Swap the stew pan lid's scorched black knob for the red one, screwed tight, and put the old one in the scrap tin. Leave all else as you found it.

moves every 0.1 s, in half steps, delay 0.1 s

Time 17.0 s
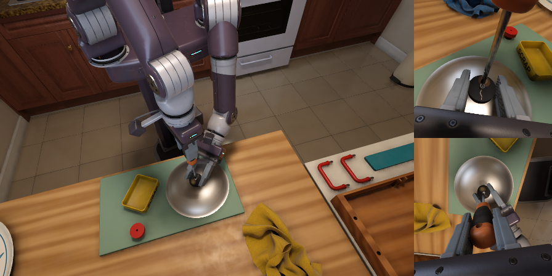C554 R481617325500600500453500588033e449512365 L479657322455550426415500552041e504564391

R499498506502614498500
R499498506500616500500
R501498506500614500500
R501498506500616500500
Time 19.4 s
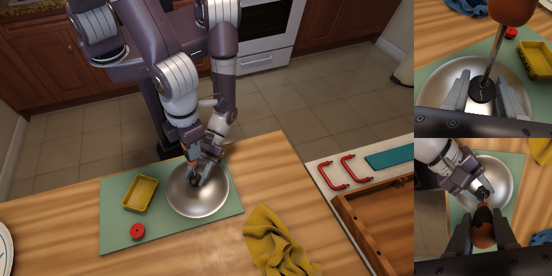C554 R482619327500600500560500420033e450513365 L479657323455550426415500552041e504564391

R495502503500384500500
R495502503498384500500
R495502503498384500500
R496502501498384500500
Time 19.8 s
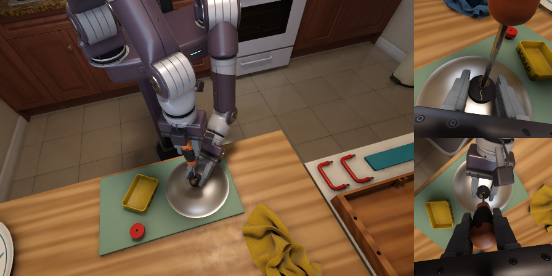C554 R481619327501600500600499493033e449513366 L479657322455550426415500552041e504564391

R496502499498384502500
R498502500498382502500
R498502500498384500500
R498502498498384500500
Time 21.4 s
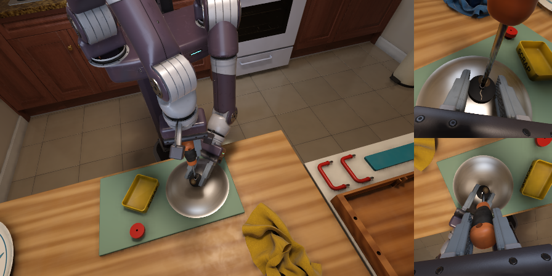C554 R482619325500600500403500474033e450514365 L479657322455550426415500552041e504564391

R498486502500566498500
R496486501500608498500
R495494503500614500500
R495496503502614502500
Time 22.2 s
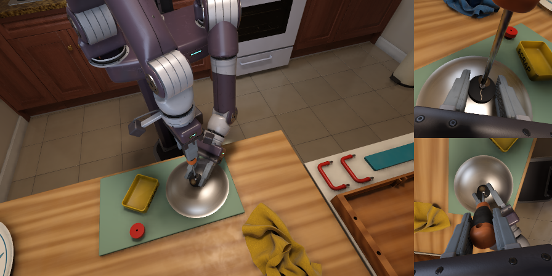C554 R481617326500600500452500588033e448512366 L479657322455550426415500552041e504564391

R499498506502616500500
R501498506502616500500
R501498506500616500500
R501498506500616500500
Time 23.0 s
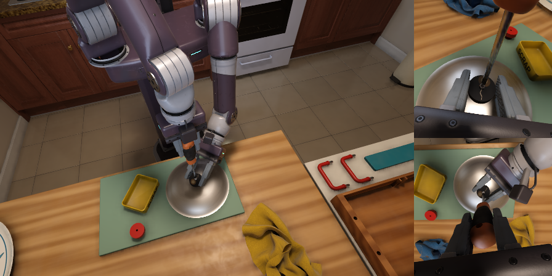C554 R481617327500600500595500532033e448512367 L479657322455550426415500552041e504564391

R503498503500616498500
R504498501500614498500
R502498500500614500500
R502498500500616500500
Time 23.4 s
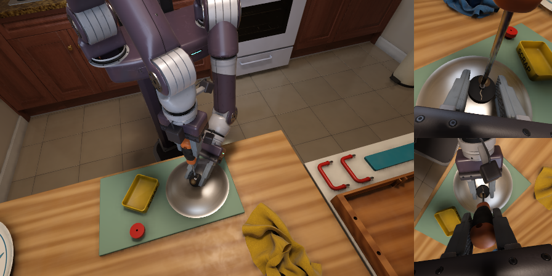C554 R482617327500600500586500448033e449512367 L479657322455550426414500552041e504564391

R502498498500608498500
R502496500500566498500
R500496502500524500500
R500498502
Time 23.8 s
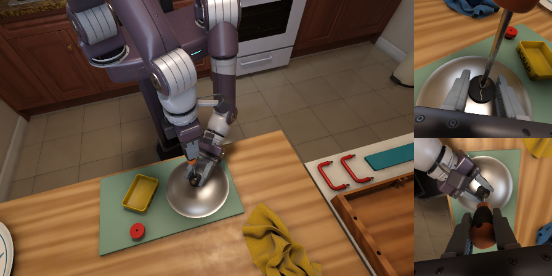C554 R482617327501600500539500408033e449513367 L479657322455550426415500552041e504564391

hold
R500500502
R500506502
R500514502500492500500
R497510503500452500500
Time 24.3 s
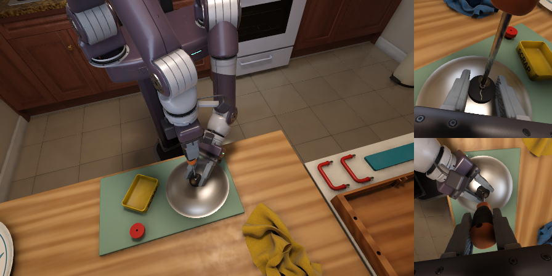C554 R482618326500600500538500408033e449513366 L479657322455550426415500552041e504564391

R497502503498410500500
R497502505498388500500
R495502503498384502500
R496502501500384502500
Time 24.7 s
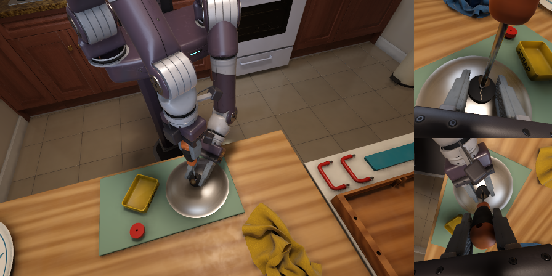C554 R482619327501600500582500443033e449513366 L479657323455550426415500552041e504564391

R496502501500384502500
R496502501498384500500
R496502501498384500500
R496502499498382500500
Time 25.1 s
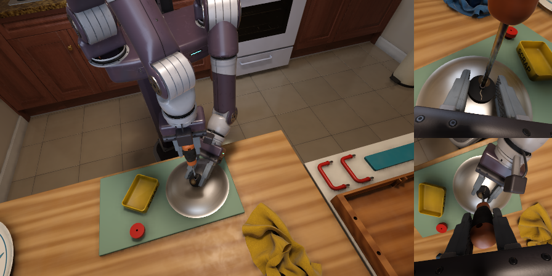C554 R481619327501600501597499525033e449513366 L479657322455550426415500552041e504564391

R498502500498382502500
R498502498498384502500
R498502498498384500500
R498502498498384500500
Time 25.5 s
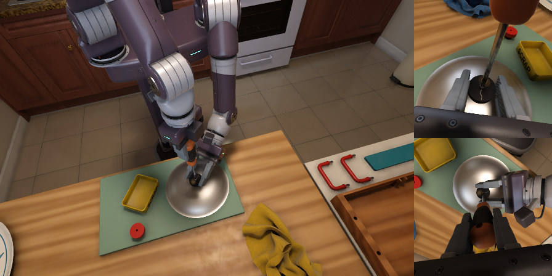C554 R481619326500600501542499591033e449514366 L479657322455550426415500552041e504564391

R500502498498382500500
R500502498498382500500
R502502498498384500500
R502502500498384500500
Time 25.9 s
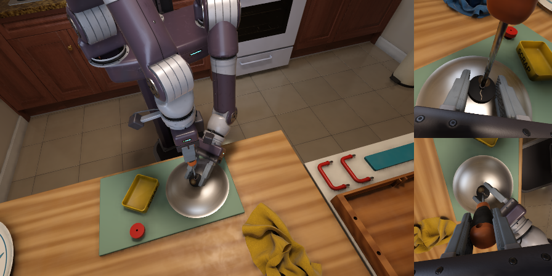C554 R480618325500600501458499591033e449514365 L479657322455550426415500552041e504564391

R502502500498384500500
R504502501498384500500
R503502503498384500500
R503502503498382498500
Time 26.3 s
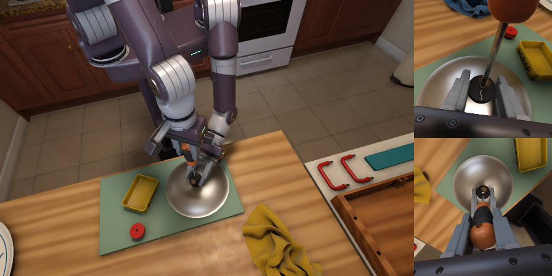C554 R481618325500600501404500526033e449514365 L479657322455550426415500552041e504564391

R502500502498400498500
R500494502498480500500
R498486502500566500500
R498486502500606500500
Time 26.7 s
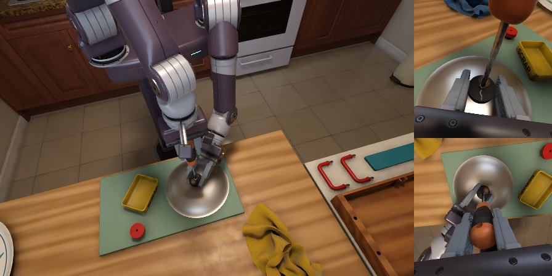C554 R482618325500600500404500470033e449514365 L479657322455550426415500552041e504564391

R497492503500614500500
R497496505500616500500
R495498505500614500500
R497498503502614500500
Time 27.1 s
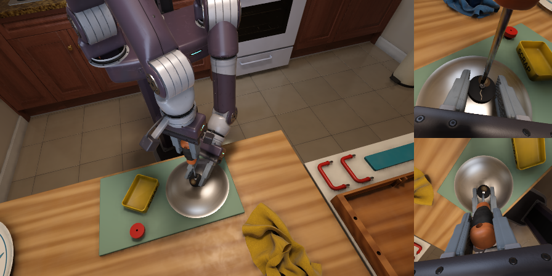C554 R481617325500600500414500551033e448513366 L479657322455550426415500552041e504564391

R499498504502614500500
R499498506500616500500
R498498508500614500500
R499498506500614500500
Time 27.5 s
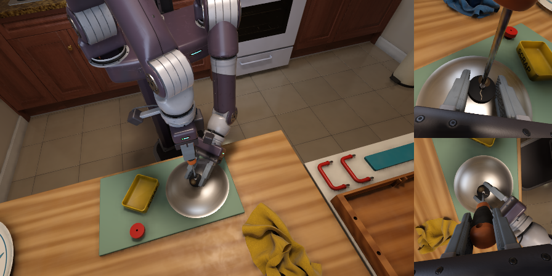C554 R480617326500600500483500599033e448513367 L479657322455550426415500552041e504564391

R501498504500614498500
R503496505500616498500
R501496506502616500500
R501498504502616500500
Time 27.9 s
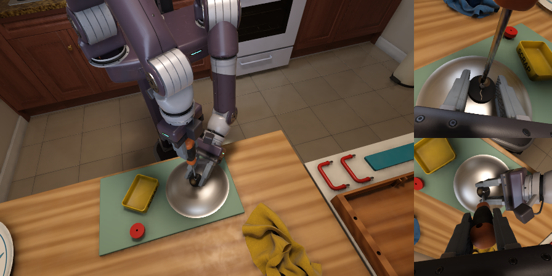C554 R481617327500600500564500577033e448513367 L479657322455550426415500552041e504564391

R503498503500614500500
R503498503500616500500
R503498503500616498500
R503498503500614498500
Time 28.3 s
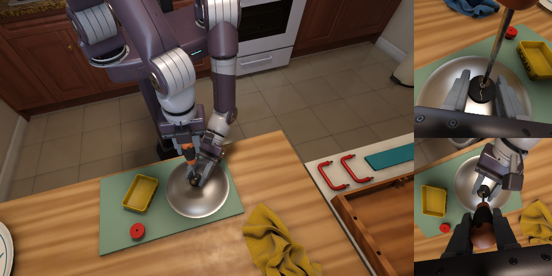C554 R481617327500600500600500499033e448513367 L479657322455550426415500552041e504564391

R502498500500614500500
R502498498500616500500
R502498498500608500500
R502498502500566500500
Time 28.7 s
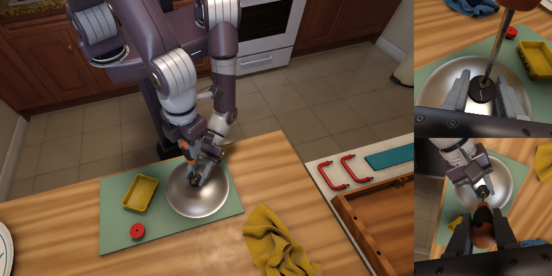C554 R482617327500600500564500423033e448513367 L479657322455550426415500552041e504564391

hold
R500498502500504500500
hold
hold
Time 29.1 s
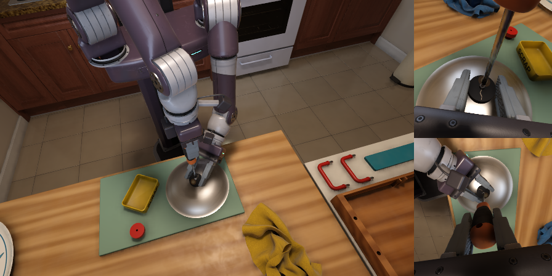C554 R482617327500600500538500408033e449513367 L479657322455550426415500552041e504564391

R500506502
R500512502500492500500
R498510502498452500500
R497502503498410500500
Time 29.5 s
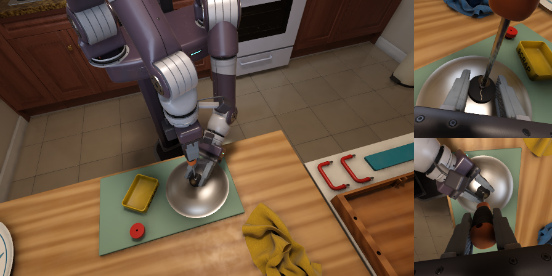C554 R482618326500600500540500408033e449514366 L479657322455550426415500552041e504564391

R497500505498388500500 L500498502
R495500503498384500500
R495500503498384500500
R496500501498384502500
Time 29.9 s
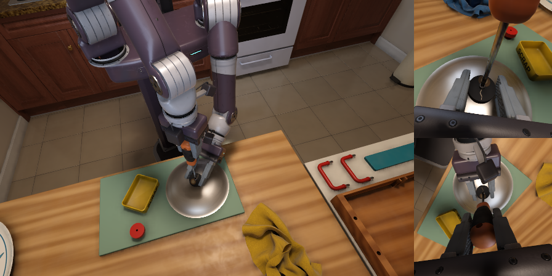C554 R482618327501600500592499462033e449514366 L479657323455550426415500552041e504564391

R498500502498384502500
R496500499498386502500
R496500499498384500500
R496500499498384500500
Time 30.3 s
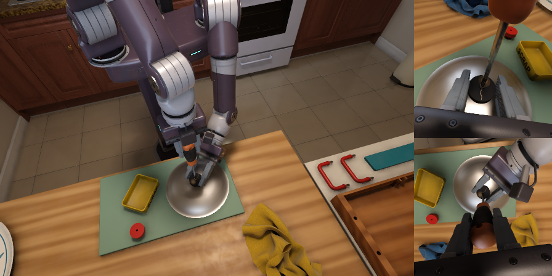C554 R481618327500600501589499546033e448514366 L479657323455550426415500552041e504564391

R498500498498384500500
R498500498498386500500
R500500498498384500500
R500500498496384499500
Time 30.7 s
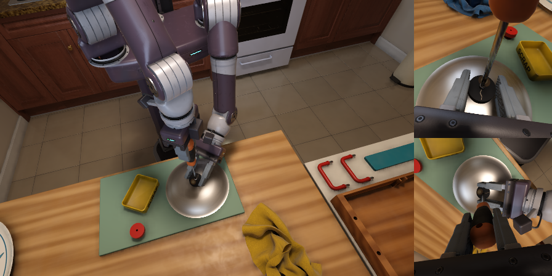C554 R480618326500600501522499598033e448514366 L479657322455550426415500552041e504564391

R500500498498386500500
R502500498498386500500
R502500498498384500500
R502500500498384500500
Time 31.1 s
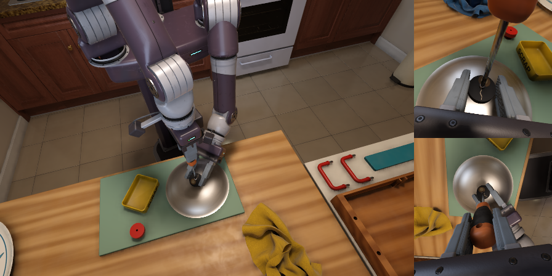C554 R480618325500600501439499579033e448514366 L479657322455550426414500552041e504564391

R504500501498386500500
R504500501498384500500
R503500503498386500500
R503500503498400500500
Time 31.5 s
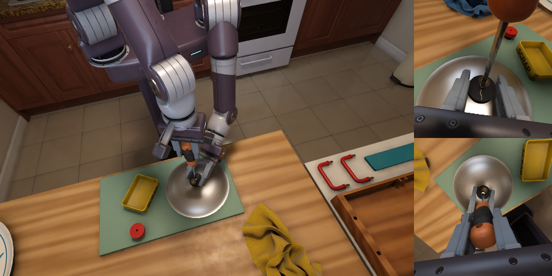C554 R481618325500600501400500504033e449515365 L479657323455550426414500552041e504564391

R500492502500480500500
R498486502500568500500
R496486501500608500500
R495492503500616500500
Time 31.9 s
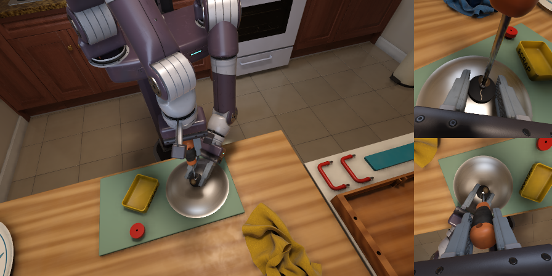C554 R481617325500600500401500488033e448514366 L479657322455550426415500552041e504564391

R495496505500614500500
R497498505500614500500
R497498503500614500500
R499498506502614500500
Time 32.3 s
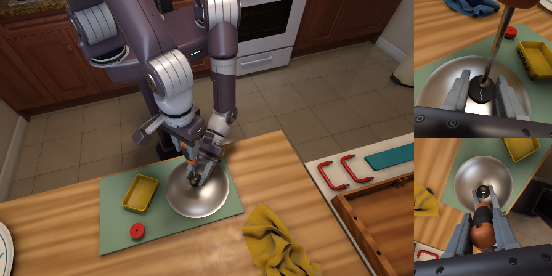C554 R481616325500600500427500568033e448513367 L479657322455550426415500552041e504564391

R499498506502616500500
R499498506500616500500
R501498506500616500500
R501498506500616498500
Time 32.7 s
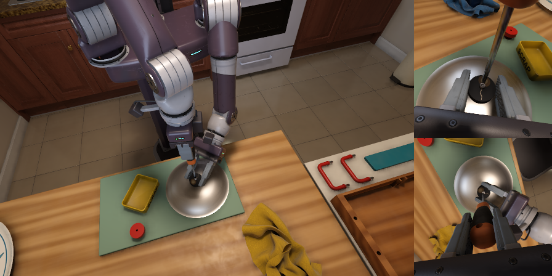C554 R480616326500600500505500600033e447513367 L479657322455550426415500552041e504564391

R501498504500614498500
R503498505500616500500
R503498505502616500500
R503498505500616498500
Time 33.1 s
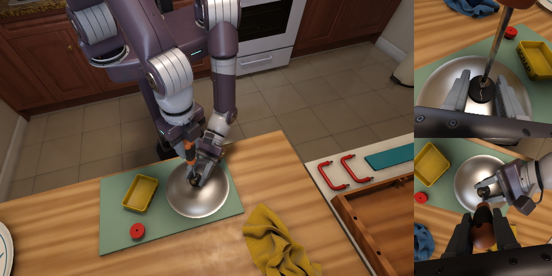C554 R481617327500600500580500561033e448513367 L479657322455550426415500552041e504564391

R503496503500616498500
R503496503500614500500
R504498501500614500500
R502498500500616500500
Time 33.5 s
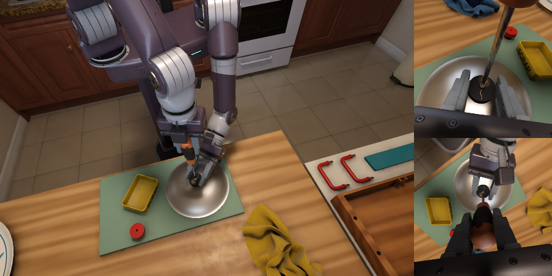C554 R481616327500600500598500478033e448513368 L479657322455550426415500552041e504564391

R502498498500616498500
R502498498500608498500
R500498500500566500500
R500498502500522500500
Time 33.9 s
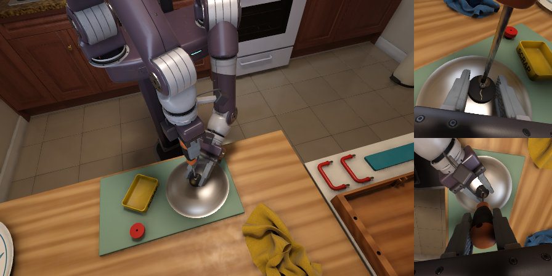C554 R482617326501600500547500412033e448514367 L479657322455550426415500552041e504564391

R499498504500504500500
hold
hold
R500506502
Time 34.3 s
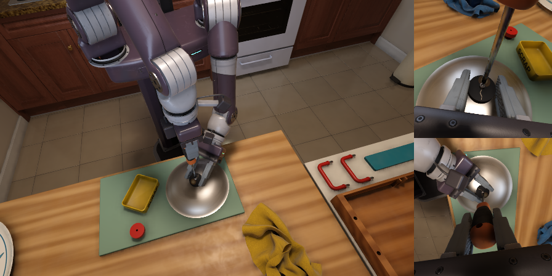C554 R482617326501600500538500408033e448514367 L479657322455550426415500552041e504564391

R500514502500492500500
R499510504500452500500
R499502506498410500500
R497502505498388500500
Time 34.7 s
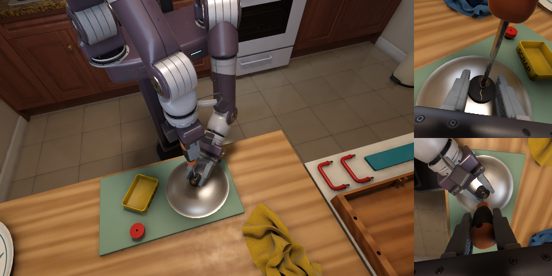C554 R482618327500600500559500420033e449514366 L479657323455550426415500552041e504564391

R497502503500384500500
R496502501500384502500
R495502503498384502500
R495502503498384500500
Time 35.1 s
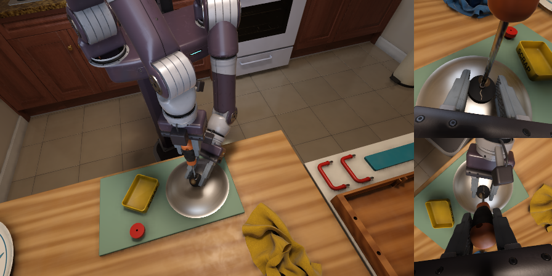C554 R481618327500600500600500493033e448514367 L479657322455550426415500552041e504564391

R496502501498384500500
R496502499500384502500
R498502500500384502500
R498502500498382500500
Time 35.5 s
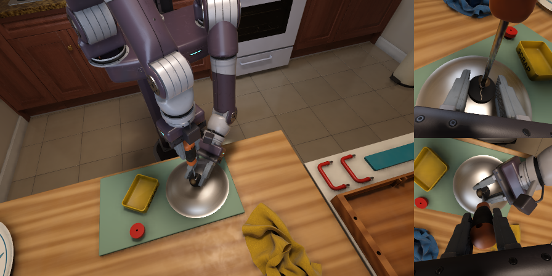C554 R481618327500600501570499572033e448514367 L479657322455550426414500552041e504564391

R496502499498382500500
R498502498498384500500
R500502498498384502500
R500502498498384502500
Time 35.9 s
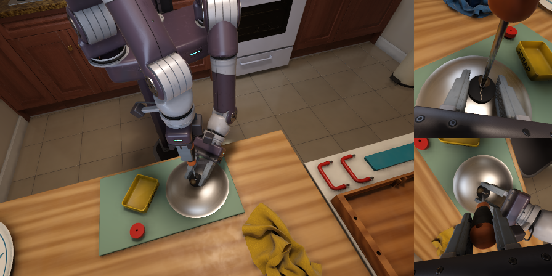C554 R480618326500600501489499599033e448514366 L479657323455550426415500552041e504564391

R500502498498384500500
R502502500498384500500
R502502500498382500500
R502502500498382500500
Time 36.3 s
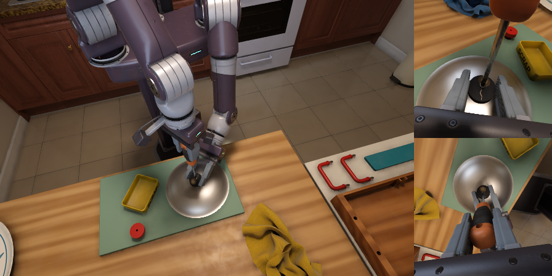C554 R481618325500600500417500556033e448515366 L479657322455550426415500552041e504564391

R504502501498384500500
R503502503498384500500
R503500503498398500500
R500492502500480500500
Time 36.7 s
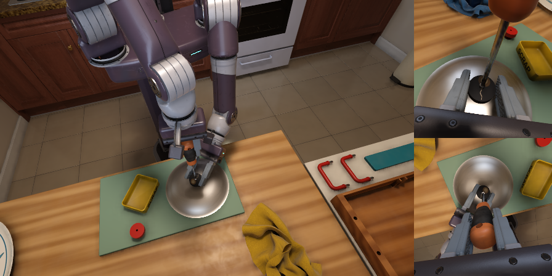C554 R481618325500600500404500473033e448515366 L479657323455550426415500552041e504564391

R498486502500568500500
R495486503500608500500
R495492503500614500500
R497496503500614500500
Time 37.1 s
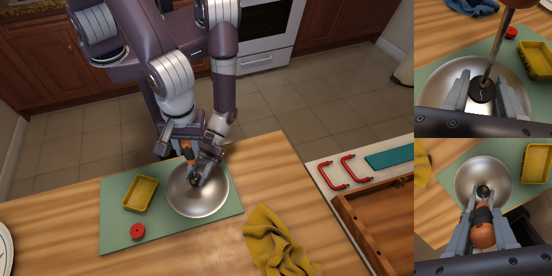C554 R481616325500600500402500521032e448514367 L479657322455550426415500552041e504564391

R497498503502614500500
R497498505502614500500
R497498505500614500500
R499498506500616500500
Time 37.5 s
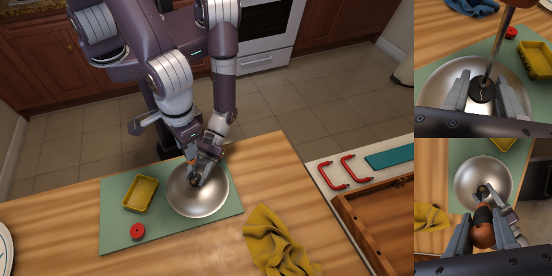C554 R480616326500600500452500588032e447514367 L479657322455550426415500552041e504564391

R501498506500616500500
R501498506502614500500
R501498506502614498500
R501498506500616500500
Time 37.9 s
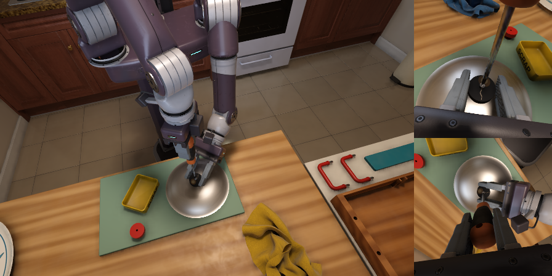C554 R480616326500600500536500593032e447513367 L479657322455550426415500552041e504564391

R501498506500616500500
R503498505500614500500
R503498503500616500500
R503498503500616498500
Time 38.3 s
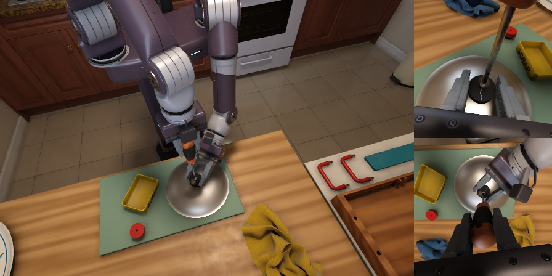C554 R481616327500600500595500532032e448513368 L479657322455550426415500552041e504564391

R503498503500616498500
R504498501500614500500
R504498501500614500500
R502496498500616498500
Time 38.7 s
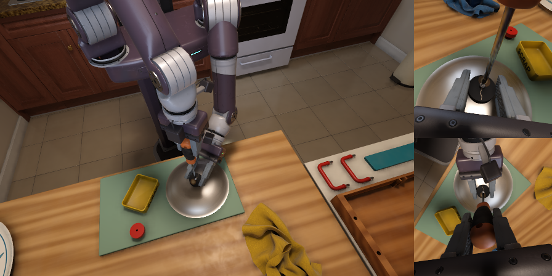C554 R482617327500600500585500448032e448514368 L479657322455550426414500552041e504564391

R500496498500608498500
R500498500500568500500
hold
hold
